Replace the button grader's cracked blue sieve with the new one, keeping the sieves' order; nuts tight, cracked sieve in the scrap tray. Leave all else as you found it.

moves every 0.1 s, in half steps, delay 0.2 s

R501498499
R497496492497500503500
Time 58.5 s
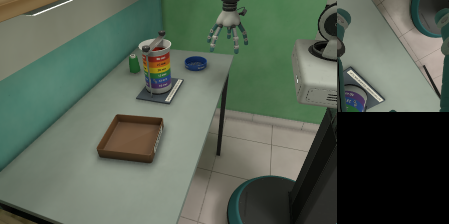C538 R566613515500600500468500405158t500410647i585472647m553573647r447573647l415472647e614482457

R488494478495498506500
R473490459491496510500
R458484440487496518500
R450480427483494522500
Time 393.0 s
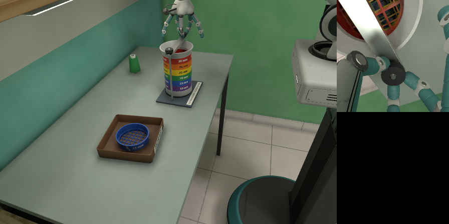C538 R517602525500600500520500598026t500479646i589471645m514517646r489517645l411471645e590497468

R500498500500536503500t501515492
R500496500501524501500t502515492
Rt502515492
Rt502515492m488490492r502486493
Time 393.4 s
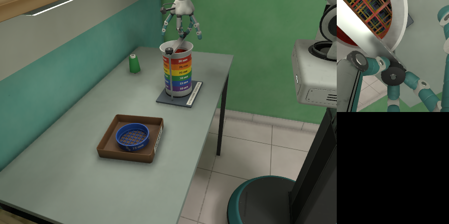C538 R517602525500600500542500591026t500479646i589471645m514517647r489517645l411471645e590497468

Rt502515492
R503498500500500500500t502515492
Rt502515492
Rt502515492r502486494
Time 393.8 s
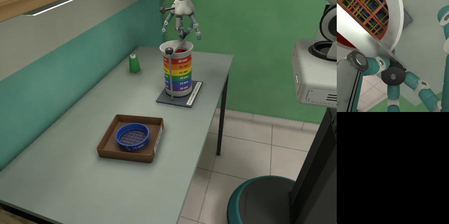C538 R517602525500600500546500589026t500479646i589471645m514517646r489517645l411471645e590497468

Rt502515492
R503498500500500500500t502515492
Rt502515492
Rt502515492
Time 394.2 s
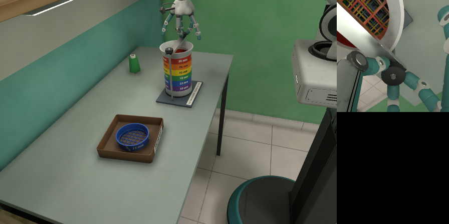C538 R517602525500600500545500589026t500479646i589471645m514517646r489517645l411471645e590497468

Rt502515492
Rt502514493m489490493r504488494
Rt501507497m494496497r501494497
Rt500499500m499500500r499500500
Rm500501500r499500500
Rm500501500r499500500
Rt500500499r499500500
Rt500498500i502500499m501501500r498501500l498500499
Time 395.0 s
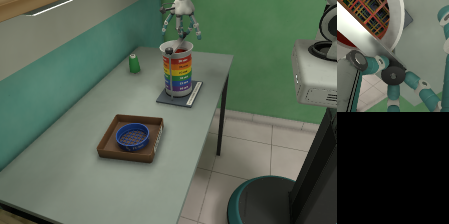C538 R517602525500600500545500589029t500477647i589471645m515519647r488518646l411471645e590497468

Rt500494500i504499498m503504500r496505500l496499498
Rt500492500i512496494m503506500r495506501l487496492
Rt500495500i513496492l484495490
Ri515495490m501503500l485495490
Ri512496491l489496492
